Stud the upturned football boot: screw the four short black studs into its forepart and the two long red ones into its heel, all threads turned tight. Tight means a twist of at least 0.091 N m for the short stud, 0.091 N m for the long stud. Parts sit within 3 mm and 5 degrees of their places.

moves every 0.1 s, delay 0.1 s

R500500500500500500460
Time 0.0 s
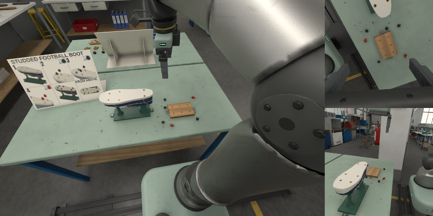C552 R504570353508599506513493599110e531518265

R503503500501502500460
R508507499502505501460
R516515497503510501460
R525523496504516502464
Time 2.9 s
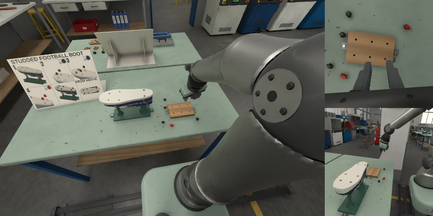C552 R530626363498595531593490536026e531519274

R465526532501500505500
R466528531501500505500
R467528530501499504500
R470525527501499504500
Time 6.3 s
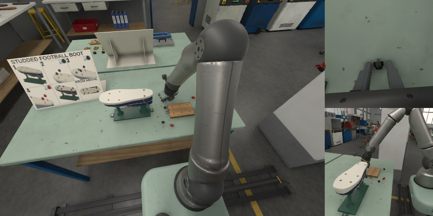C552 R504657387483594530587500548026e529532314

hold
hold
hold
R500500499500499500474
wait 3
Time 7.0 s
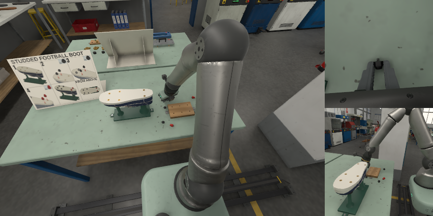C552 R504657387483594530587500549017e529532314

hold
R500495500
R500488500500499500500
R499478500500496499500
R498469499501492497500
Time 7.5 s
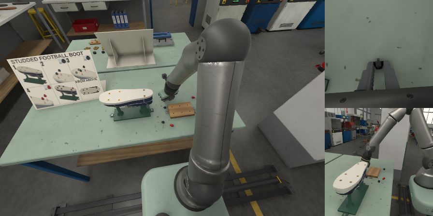C552 R504654387483594530586500550017e529530310

R496459498503484495500
R493451498504476493500
R491446498505469490500
R489445497507463488500
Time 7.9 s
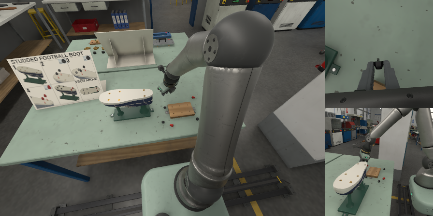C552 R502635386483594530568489573017e530524297

R488447497508461488500
R486450496508461488500
R480459494511462487500
R474469493514464487500
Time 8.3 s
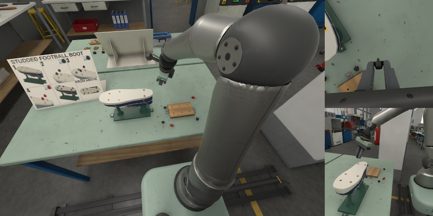C552 R496612384483593531513470595017e530521285

R466482491518466488500
R460493489521468488500
R457499487524470486500
R457502488524472485500
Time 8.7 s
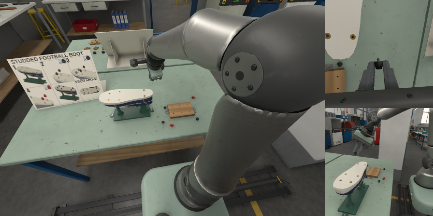C552 R480605380481586548459448575015e527519276

R462503489520477486500
R468502490517482488500
R472501491516484488500
R472502492516485487500
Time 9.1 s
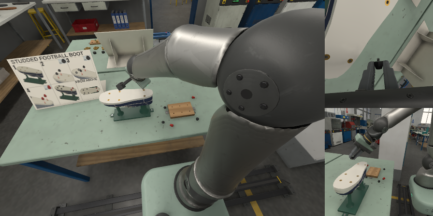C552 R464606375479573565428443540015e525519275

R471502492516486486500
R471501492517486485500
R466501491520484482500
R459502489523483478500
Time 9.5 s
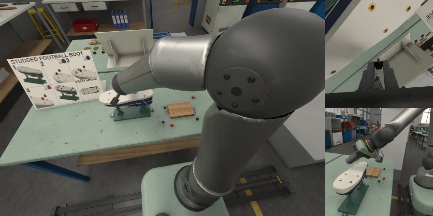C552 R452607372478560577411456509015e521521280

R458502488524484477500
R462501489522487479500
R471501492517491483500
R481501495512494488500
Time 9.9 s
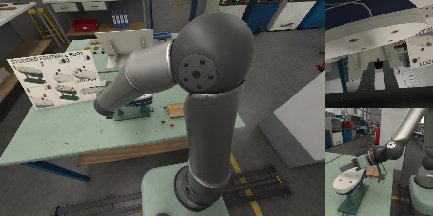C552 R433608366477538589403493477015e510525291

R490500497506497494500
R497501499502499498500
R500500500
hold
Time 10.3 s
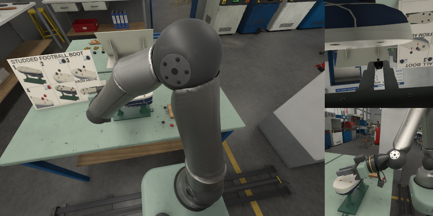C552 R430608366476534591403500474015e508526293

hold
R500502500
R500505499
R499508499
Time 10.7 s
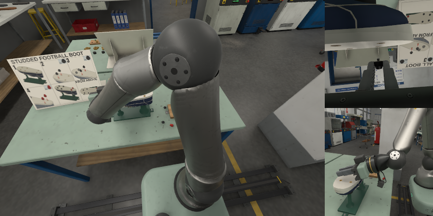C552 R431609365476534591403500474015e507526294

R499511498
R499511499
R500508499
R500505500
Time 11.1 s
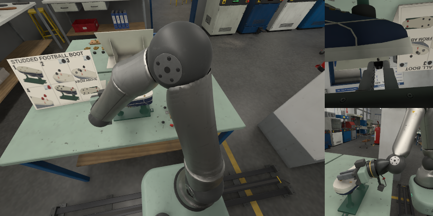C552 R430613365476534591403500474015e505528296

R500504500
R500503500
R500503500
hold
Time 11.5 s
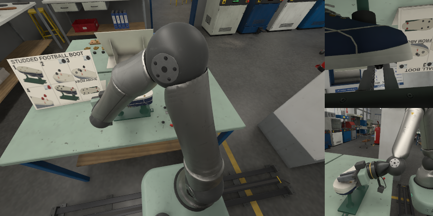C552 R430614365476534591403500474015e505528297

hold
R501501500500500500511
R501500500499500499500
R500499500496500499500
R500498499492500498500
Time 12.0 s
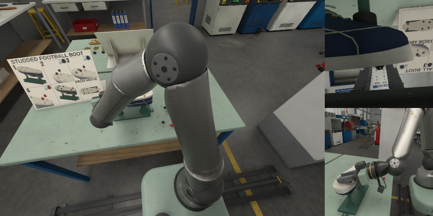C552 R430614365476536590403500474026e506528296

R501498499487500495500
R501499499482500493500
R500499499477499492500
R500499499474498491500
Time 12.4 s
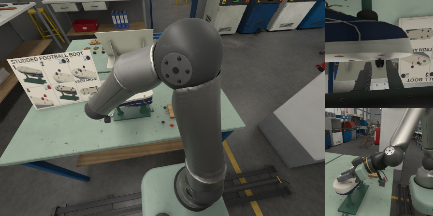C552 R431614365480557580403502474026e510525292

R500499499473496490500e510503516
R499501499472495489500
R500503500472493488500
R499504499472491488500
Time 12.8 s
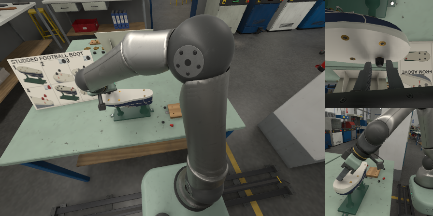C552 R430614364487586550406505467026e514529303

R500504499473488489500
R501504499475485489500
R501504499480483491500
R500504500485482494500
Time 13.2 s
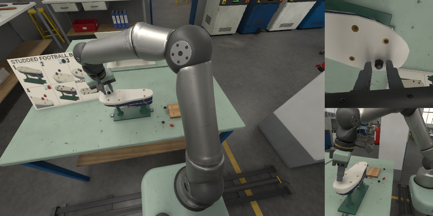C552 R430615364497599512415503447026e512540320

R501503500491484496500
R500502500496487498500
R500501499499492499500
hold
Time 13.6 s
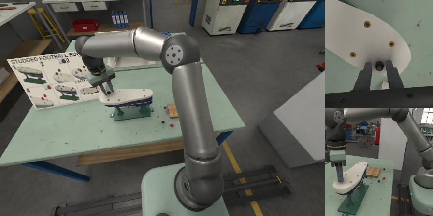C552 R430616364500600500429500430026e511544325

R500500500
hold
R500500500500500500474
hold
hold
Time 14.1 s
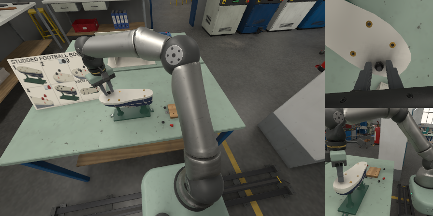C552 R430616364501600500430500429017e511544325

hold
R500500500500502500500
R500500500500511500500
R500500500500523500500
R500500500500536500500
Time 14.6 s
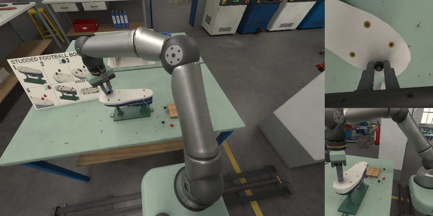C552 R430616364501600500422500438017e510543324

R500500500500548500500
R500500500501554500500
R500500500500554500500
R500500500500554500500
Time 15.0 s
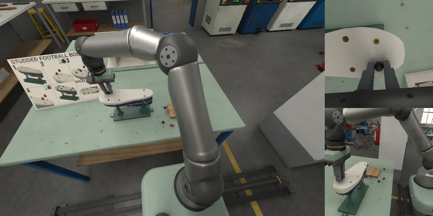C552 R430616364500600500400500506017e507540319

R500500500500555500500
R501500500500555500500
R501500500500554499500
R501500500500554499500
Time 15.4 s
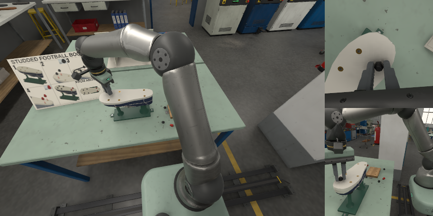C552 R430616364499600500437500578017e504538315

R501500500500555500500
R501500500500555500500
R501500500500555499500
R501500500500554499500
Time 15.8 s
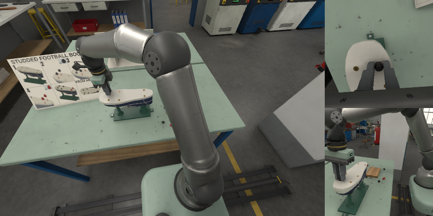C552 R430616364499600500515500599017e500537310

R501500500500554500500
R501500500500555500500
R501500500499555500500
R501500500499555500500
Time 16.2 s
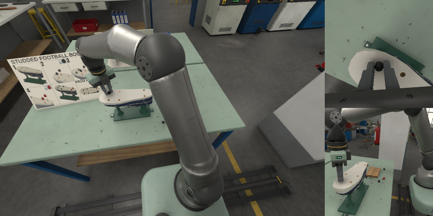C552 R430616364499600500584500555017e497536306

R501500500500554500500
R500500500500554499500
R500500500500555500500
R500500500500555500500
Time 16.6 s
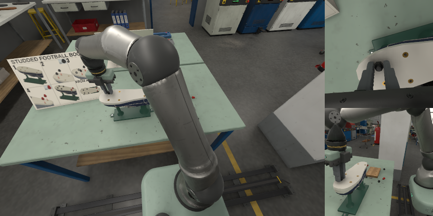C552 R430616364500600500594500465017e494536303

R500500500500554500500
R500500500500554500500
R500500500500555500500
R500501500500555500500
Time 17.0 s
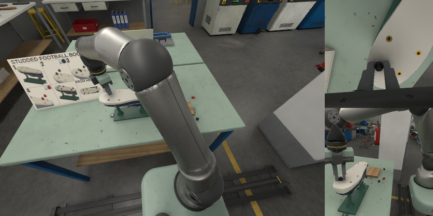C552 R430616364500600500547500412017e490536300

R500501500500554500500
R500501500500554500500
R500501500500554500500
R500501500500546500500
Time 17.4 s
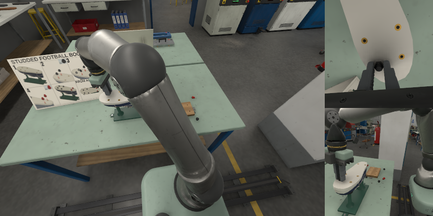C552 R430616364500600500466500406017e487536297

R500500500500535500500
R500500500500520500500
hold
hold
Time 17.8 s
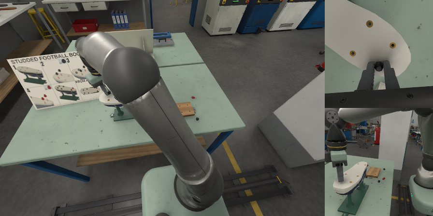C552 R430616364500600500430500429017e486536295

R500500500500500500510
R500500500500500500507
hold
hold
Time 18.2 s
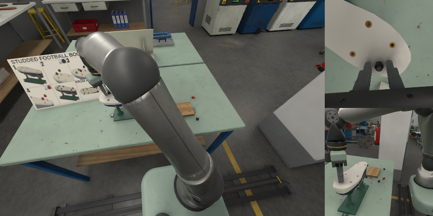C552 R430616364500600500429500429024e486536295

R500500500500499500500
R500500500500489500500
R500500500500477500500
R500500500500463500500
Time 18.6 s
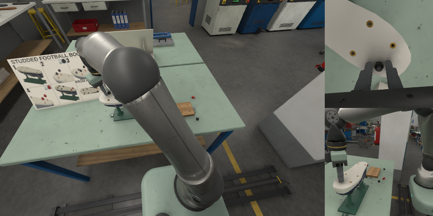C552 R430616364500600500438500421024e486536296

R500500500500452500500
R500500500500447500500
R500500501500446500500
R500500500500445500500
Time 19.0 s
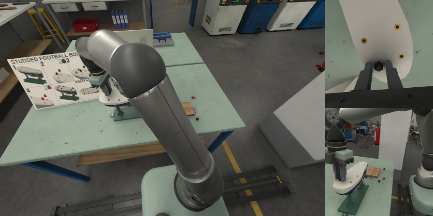C552 R430616364500600500506500400024e489536299

R500500500500445500500
R500500500500445500500
R500500500500446500500
R500500500500446500500
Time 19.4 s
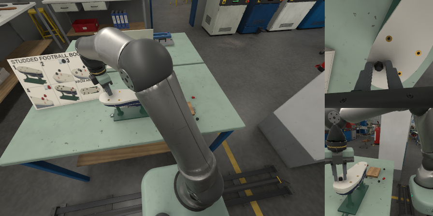C552 R430616364500600500578500438024e493535302

R500500500500446500500
R500500500500445500500
R500500500500445500500
R500500500500446500500
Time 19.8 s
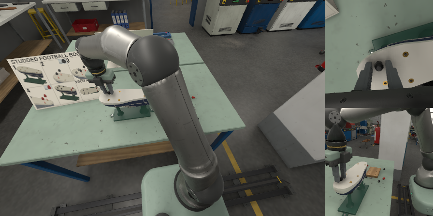C552 R430616364499600500599501516024e496536305

R500500500500446500500
R500500500500445500500
R500500500500445500500
R500500500500446500500
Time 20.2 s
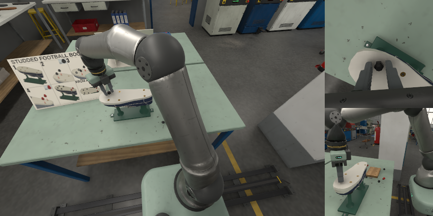C552 R430616364499600500554500584024e499536309

R500500500500446500500
R500500500500445500500
R500500500501445500500
R500500500500445500500
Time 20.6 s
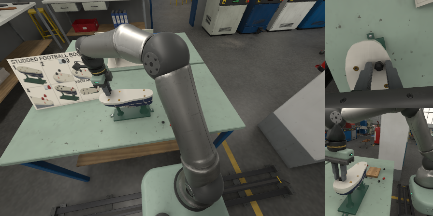C552 R430616364500600500474500597024e502537313

R500501500500446500500
R500501501500446500500
R500500500500445500500
R500500500500445500500
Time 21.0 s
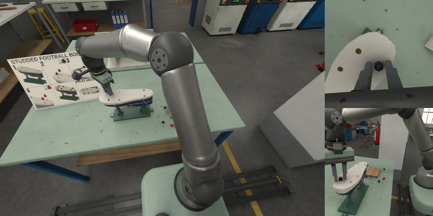C552 R430616364500600500411500546024e505539318

R501500500500446500500
R500500500500446500500
R500500500500446500500
R500500500500454500500
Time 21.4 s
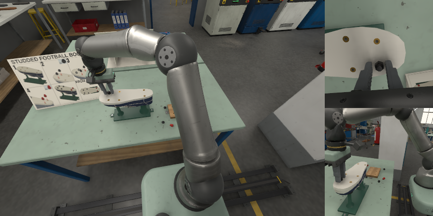C552 R430616364501600500410500456024e509542322

R500500500500465500500
R500500500500480500500
hold
hold
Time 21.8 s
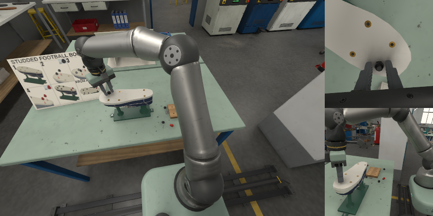C552 R430616364501600500430501429024e510543324

hold
R500500500500500500476
hold
hold
